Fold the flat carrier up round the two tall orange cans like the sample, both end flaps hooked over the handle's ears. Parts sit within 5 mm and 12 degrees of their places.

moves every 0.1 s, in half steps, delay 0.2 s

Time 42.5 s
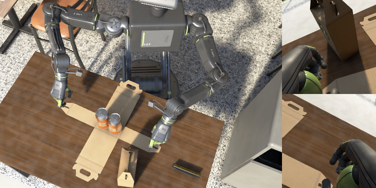C564 R421852410519598491457500410018t516524609i517570609m506544572r490540564l479539558e401805510 L527849363473596503527504596027t516483615i516426607m506457573r490460565l479461559e607820430

R482566510506500515500 L526580490495512479500
R487556507505500513500 L517566494496508484500
R493536506504500509500 L510540498498504490500
L504514501
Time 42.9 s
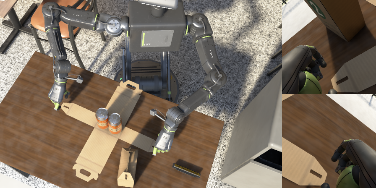C564 R412868414503600499457500410030t516516607i516578608m506544574r490540566l479539559e401804509 L537867357495600501540501592030t516484607i516422607m506457574r490460566l479461560e606824430

hold
hold
hold
L500498502
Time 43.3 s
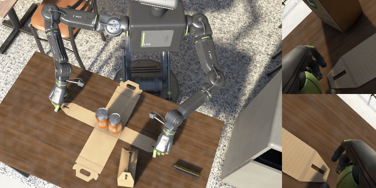C564 R411873414499600501458500409030t516516607i516578608m506544574r490540566l479539559e400804508 L538873356500600500541500591030t516484607i516421608m506457574r490460566l479461560e605826430

hold
R500498500
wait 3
R502504501500502500500 L502504501
R505516503 L502514501
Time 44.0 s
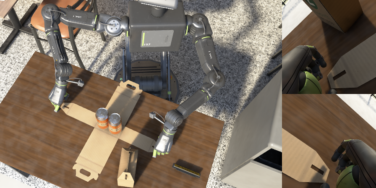C564 R410873414499600501457500409030t516516607i516578608m506544574r490540566l479539559e400804508 L538873356500600500541500591030t516484607i516421608m506457574r490460566l479461560e605826430

R505520503 L502518501
R505516503 L500516502499502502500
R502512501 L500514502
R502508501 L502512501500500500500
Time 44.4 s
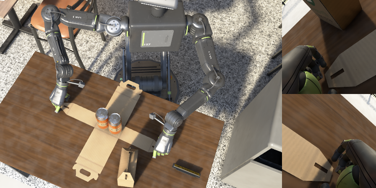C564 R411877414499600501457501410030t516516607i516578608m506544574r490540566l479539559e400805507 L538876356500600500541500591030t516484607i516421608m506457574r490460566l479461560e605827430

R500506502
R500504502t500501500i500499500 Lt501499500i500501500
R500502502500500500500t500505499i500495500 L502506501t501495499i501505500
L502504501
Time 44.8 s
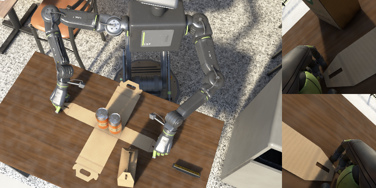C564 R411878414499600500457500410030t516516607i516578607m506544574r490540566l479539559e400805506 L538877356499600500542501591030t515484607i516421607m506457574r490460566l479461560e605828431

R500500500t501506499i501495500 Lt501495500
Rt501503500i501495500 L502502501i500504500
Rt500498500 Lt500502501i500504501
Ri500500501 Li500504501
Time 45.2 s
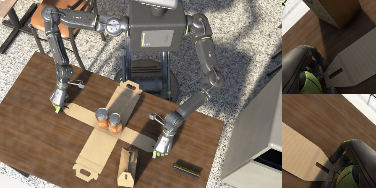C564 R411878414499600500457500410024t516520606i516574607m506544574r490540566l479539559e400805506 L538877356499600500542501591024t516480606i517425607m506457574r490460566l479461560e605828431

Rt500501500i500498500m500500499r500500499 Lt500501500i500500501
Rt500504500i500496499m500500497r500500497l501500497 Lt500498499i500502499m500500499r500499499l500500499
Lt500496499i500503499m500500497r500500497l501500497
Ri501495499m500500497r500500497 L503500503
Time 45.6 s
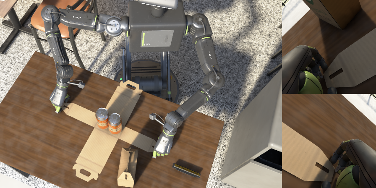C564 R411878414499600500457500410023t516520606i517573607m506544574r490540566l479539559e400805506 L538877356499600499542501591023t516481607i517428607m506457574r490460566l479461560e605828431

Rt501505499i501494499m500500497r500500497l501500498 Lt501495499i501505499m500500497r500500497
Rm500500497l501500498 Lm500500497r500500497l501500497
Rm500500497r500500497l500500498 Lm500500497r500500497
Rm500500497r500500497l500500498 Lt500496499m500500497r500500497
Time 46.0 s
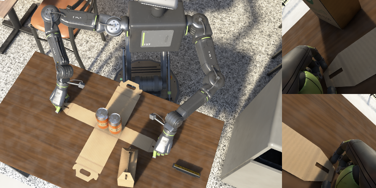C564 R411878414499600500457500410023t516520607i517572607m506544570r490540562l479539556e400805506 L538877356499600500542501591022t516479606i517428607m506457571r490460563l479461557e605828431

Rm500500497l500500498 Lm500500497r500500497l500500498
R503492503m500500497r500501497l500501498 L501494504m500500497l500500498
R503482503 L501484504
R506468501m500501497l500501499 L499468504i501506499m500500497r499499498l500499498
